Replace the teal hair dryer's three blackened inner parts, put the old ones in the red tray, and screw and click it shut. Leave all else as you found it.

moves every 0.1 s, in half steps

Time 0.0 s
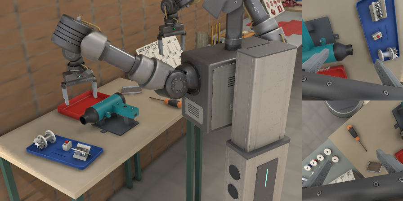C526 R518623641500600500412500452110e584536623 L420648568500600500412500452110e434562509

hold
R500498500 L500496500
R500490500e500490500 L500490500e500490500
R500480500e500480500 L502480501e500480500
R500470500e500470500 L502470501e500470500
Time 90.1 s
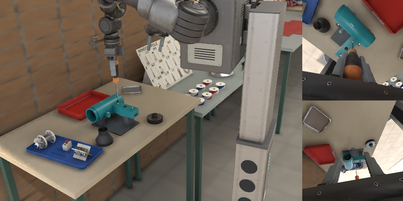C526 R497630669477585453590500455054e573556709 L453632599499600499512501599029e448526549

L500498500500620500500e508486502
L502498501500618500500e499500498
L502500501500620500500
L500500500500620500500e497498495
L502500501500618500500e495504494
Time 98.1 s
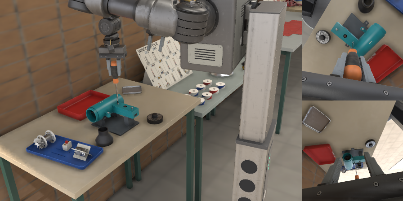C526 R497630669477585453590500456054e573556709 L454633598501600499401501517029e441540544

L500504500500376500500
L502504501500378500500
L502504501500386500500e493522494
L500504500500428500500
L500504500502472501500
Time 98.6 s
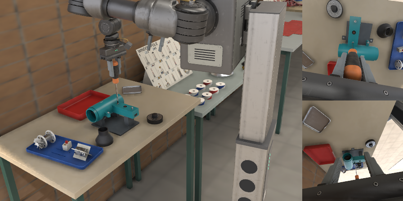C526 R497630669477585453590500455054e573557709 L454633598501600500430501428029e440543543

hold
hold
L498496499501516498500e504478501
L498490499501538498500
L500490500500572500500e510464507
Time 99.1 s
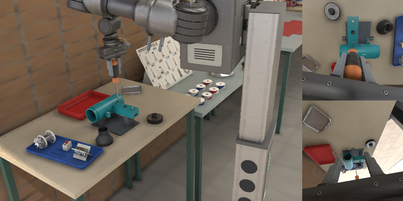C526 R497630669477585453590500455054e573556709 L454632598502600501419502442029e441540542

L500494500499604502500
L501496498500616500500
L498498499500618500500
L496500501500618500500
L498500499500618500500
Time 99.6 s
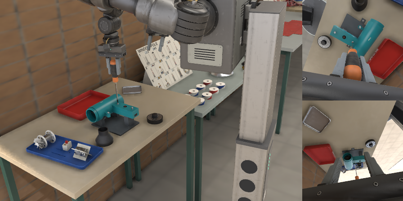C526 R497630669477585453590500455054e573556709 L453631598501600499411501545029e444533545

L500500500500620500500
L499498502500620500500
L499498502500620500500e519470514
L500498500500620500500
L502500501500618500500
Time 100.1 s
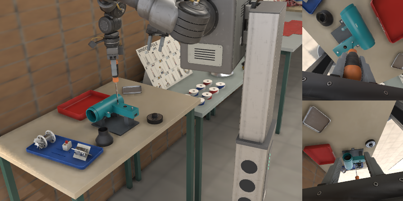C526 R497630669477585453590500455054e573556709 L453631599500600499502501600029e448526548

L499500502500620500500e509486505
L499500502500618500500e502496501
L502500501500620500500e497500497
L502500499500620500500
L502498501500620500500e499498498
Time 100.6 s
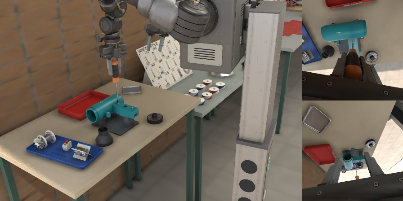C526 R497630669477585453590500456054e573556709 L453631599498600500590502543029e449524549

L502498501500620500500
L501500498501620498500e495504494
L501500498500620500500e497502495
L502502499500614500500e495506496
L501506498500588500500
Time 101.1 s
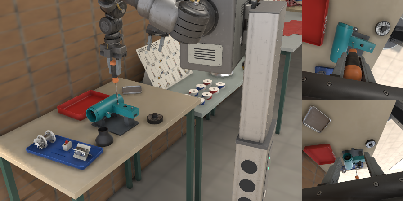C526 R497630669477585453590500455054e573556709 L454632599499600501581501441029e448524548

L501510498500550500500
L500508500500496500500
L499504502500446500500
L499504502500408500500
L498504501502386501500
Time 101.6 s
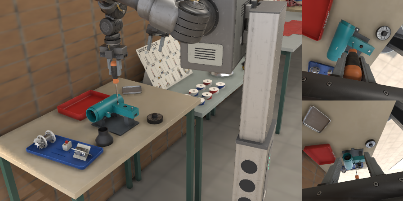C526 R497630669477585453590500455054e573556709 L454633599499600500596501472029e447527548

L498504499502378501500
L498504499502378499500
L498504499502376501500e486528490
L498504499502376501500
L498504499502376501500e490524493
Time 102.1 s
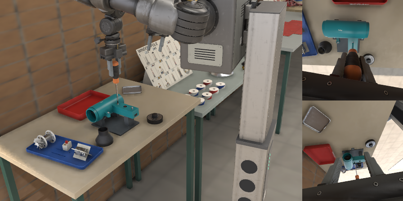C526 R497630669477585453590500456054e573556709 L453632599499600499575502566029e444534546

L498504499501378498500e493520496
L498504499501378498500
L501504498502378501500
L501504498502376501500e493514494
L501504498502376501500e495506494
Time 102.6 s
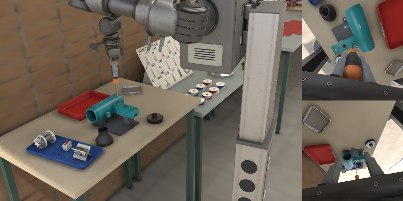C526 R497630669477585453590500455054e573556709 L453632598500600499462501593029e442539544

L501504498500376500500e499500498
L500504500500378500500e497502495
L500504500500378500500e495508494
L501504498500376500500e495506494
L501504498502376501500e497502495
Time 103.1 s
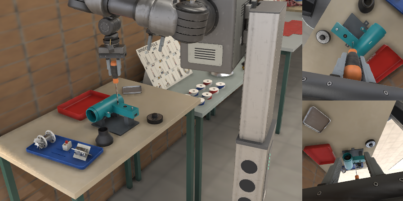C526 R497630669477585453590500455054e573556709 L454632598501600499400501505029e441540544

L502504499502378501500e497502495
L502504501500378500500
L499504502500386500500
L500504500501428498500e495512494
L500504500501472498500
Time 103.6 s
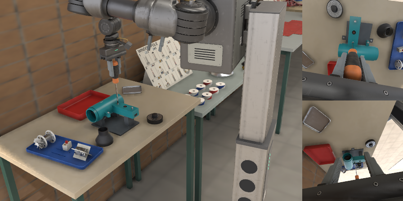C526 R497630669477585453590500455054e573556709 L454632598501600500431501427029e440542543

hold
L500504500500498500500
L501502498500502500500
L501496498500516500500
L500490500500536500500
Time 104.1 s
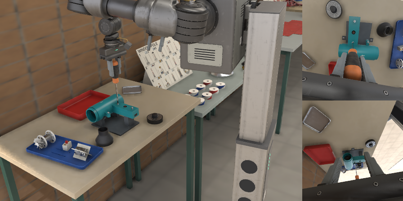C526 R497630669477585453590500455054e573556709 L454632598501600500426501433029e440541543

L498490499500572500500
L499494498500602500500
L500498500500616500500e508474507
L500500500500618500500
L498498501500620500500e514468510
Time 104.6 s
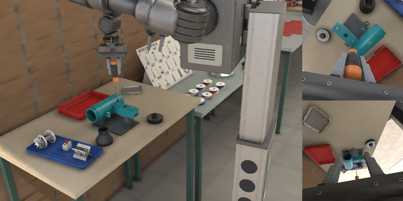C526 R497630669477585453590500455054e573556709 L454631598501600499403501524029e442536544

L498500499500620500500
L498498499500620500500
L500498500500618500500e517470513
L499498502500620500500
L499500502500620500500
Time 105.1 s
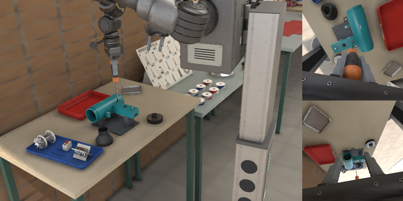C526 R497630669477585453590500456054e573556709 L453631599500600499479501598029e446528547

L500500500500620500500
L500498500500618500500
L500500500500618500500e508490507
L502500501500620500500e500500500
L502500501500620500500
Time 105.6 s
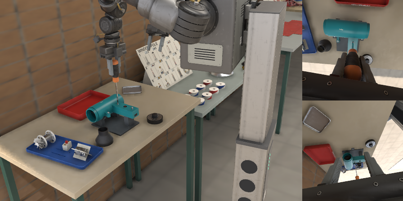C526 R497630669477585453590500455054e573556709 L453631599499600499578501562029e449524549

L502500501500620500500e497498495
L502498501500620500500
L501500498501618498500e497500495
L501500498500620500500e495502494
L502500499500614500500e495506496
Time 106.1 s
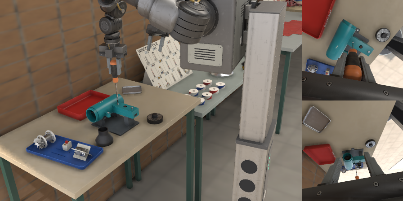C526 R497630669477585453590500455054e573556709 L454631599499600501590501457029e449524548

L502506501500588500500
L500512500500550500500e494512498
L500508500500496500500e487524494
L500504500500446500500e484528491
L498504499502408499500
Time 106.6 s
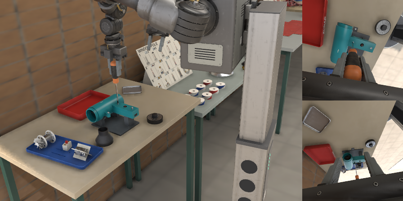C526 R497630669477585453590500455054e573556709 L454632599499600500588501453029e447527548

L498504499502386499500
L498504499500380500500
L498504499500376500500
L498504499500376500500e488530492
L498504499502376501500e493520496
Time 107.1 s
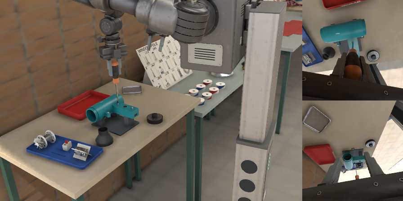C526 R497630669477585453590500455054e573556709 L453632599499600499588501548029e443535546

L499504498502376501500
L499504498502376501500e492522493
L498504499501376498500
L498504499501378498500e497508497
L501504498500378500500e499500498
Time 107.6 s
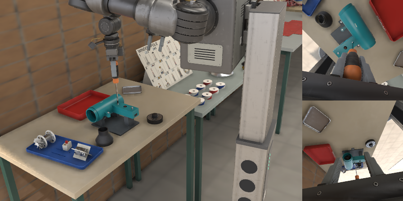C526 R497630669477585453590500455054e573556709 L453632599500600499495501600029e442539545

L501504498502376501500e499500498
L501504498502376501500
L501504498500376500500e495506494
L500504500500378500500e499502498
L502504501500378500500e499500498
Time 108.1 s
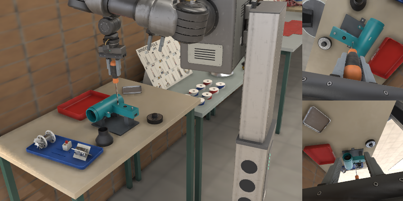C526 R497630669477585453590500455054e573556709 L453632598501600499404501528029e441539544

L502504501500376500500e495508494
L502504501500376500500e495506494
L502504501502378501500e497502495
L502504501502386501500
L500504500500428500500
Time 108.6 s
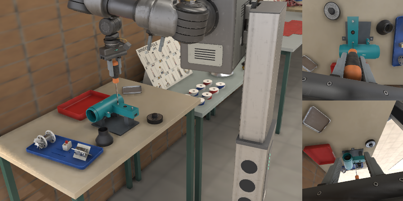C526 R497630669477585453590500455054e573556709 L454632598501600500424501436029e441540543

L498504499501470498500
hold
hold
L500496500500516500500
L500490500500538500500
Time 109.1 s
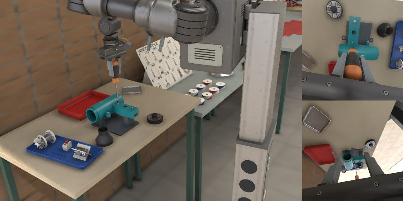C526 R497630669477585453590500455054e573556709 L454632598502600500426501433029e440541543

L500490500500572500500e507472504
L499494498500602500500e510468507
L499496498500616500500
L498498499502618501500
L499500502500620500500e512474510
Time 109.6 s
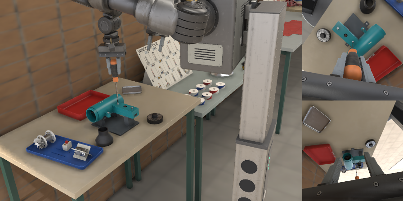C526 R497630669477585453590500455054e573556709 L453631598501600500403501524029e442535544

L498500501500622500500
L500500500500620500500e517468513
L500498500500620500500
L500498500500620500500
L499500502500620500500e519474514
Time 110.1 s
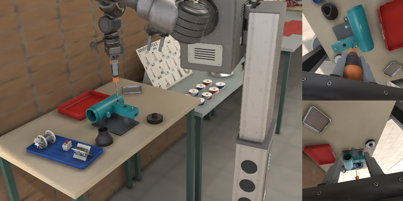C526 R497630669477585453590500455054e573556709 L453631599500600499479501598029e447527547

L499500502502620501500
L499498502500620500500e509486505
L502498501500620500500e502496501
L502500501500620500500e500498500
L500500500500618500500e497502497
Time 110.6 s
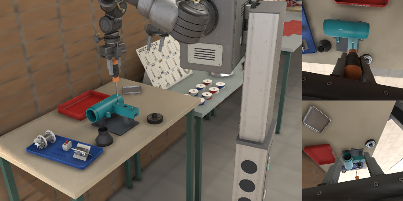C526 R497630669477585453590500456054e573556709 L453631599499600500571501570029e449523549

L502500501500620500500
L502500499500620500500e497500495
L502498499500620500500e495502494
L502500499500620500500e495504494
L501500498500614500500
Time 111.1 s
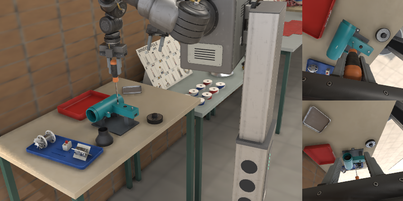C526 R497630669477585453590500456054e573556709 L454631599499600501590501456029e449524548

L501506498500588500500e496506499
L500510500500550500500
L500510500500496500500
L499504502500446500500
L498502501500408500500
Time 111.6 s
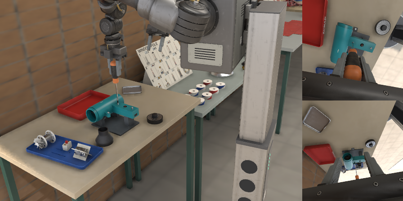C526 R497630669477585453590500455054e573556709 L454632599499600501588501453029e448526548

L498502499500388500500
L498502499502380501500
L498504499502376501500
L498504499502376501500
L498504499502376501500
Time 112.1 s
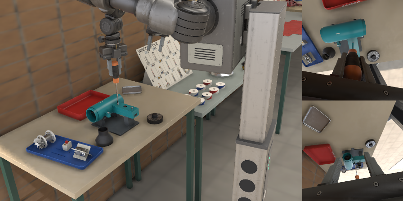C526 R497630669477585453590500455054e573556709 L454632599498600500582502557029e444534546

L498504499502376499500e492520493
L498504499501378498500
L499504498500378500500
L501504498502378501500e492522493
L501504498502378501500e495506494
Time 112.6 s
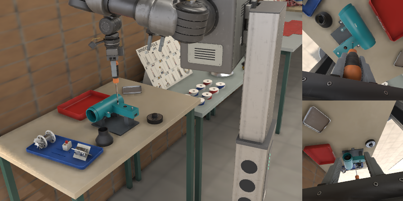C526 R497630669477585453590500455054e573556709 L453632598500600499484501599029e442539545

L501504498502376501500e499502498
L501504498500378500500e499500498
L500504500501378498500e497502495
L500504500500376500500e497500495
L502504499500376500500
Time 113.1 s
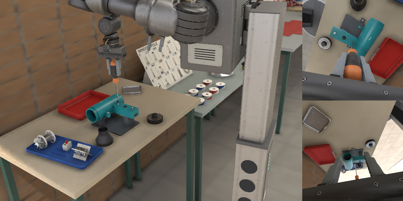C526 R497630669477585453590500456054e573556709 L453632598501600499404501528029e442539544

L502504499502378501500e495508494
L502504501502378501500e497502495
L500504500500378500500
L500504500500384500500
L500504500500426500500
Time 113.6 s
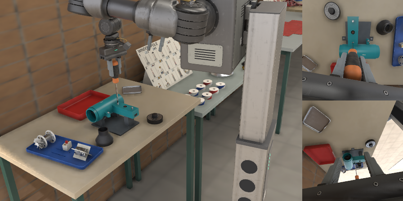C526 R497630669477585453590500455054e573557709 L454632598501600500428501430029e440542542

hold
hold
hold
L500498500500498500500e502488501
L500494500500500500500e504478501
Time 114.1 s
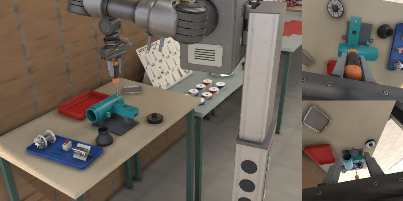C526 R497630669477585453590500455054e573556709 L454632598501600500432501427029e440542542

L498484499500510500500e504470499
L499480498500522500500e503470497
L497480495502544501500e504468495
L496484493502564501500
L495490490500584500500
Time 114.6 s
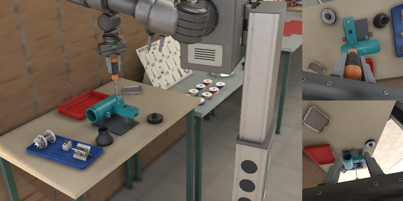C526 R497630669477585453590500456054e573556709 L453628597501600501409501459029e441535542

L495498490500596500500
L493502489500602500500
L493502489502604501500
L495500490502604501500
L495500490501604502500
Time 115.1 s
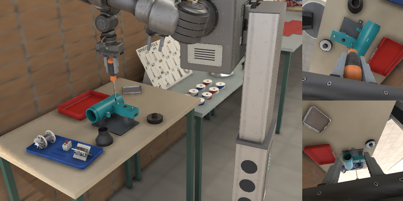C526 R497630669477585453590500456054e573556709 L451628595501600501414501551029e442530540

L495502490501604502500
L494502492500604500500e508476500
L495500490500606500500e510476503
L493500489502606501500e508476500
L493500489502604501500
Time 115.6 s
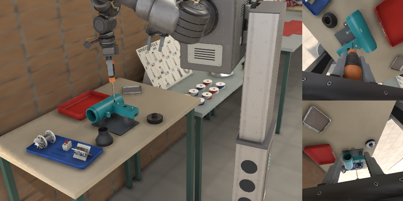C526 R497630669477585453590500455054e573556709 L450629592501600501495499600029e443524540

L493500489502604501500
L495502490501606502500e501492496
L495502490501606502500e493504489
L495502490500606500500e493504489
L493502489500606500500e493506489
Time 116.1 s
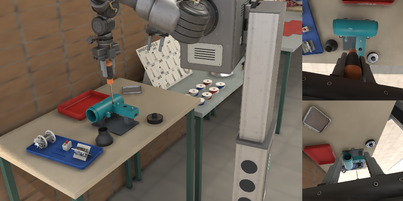C526 R497630669477585453590500455054e573556709 L448629590501600501580499560029e443523538

L493502489502604501500e495502490
L495500490502604501500e493504488
L495500490501606502500e495502490
L495502490499604502500e494506492
L495502490500604500500
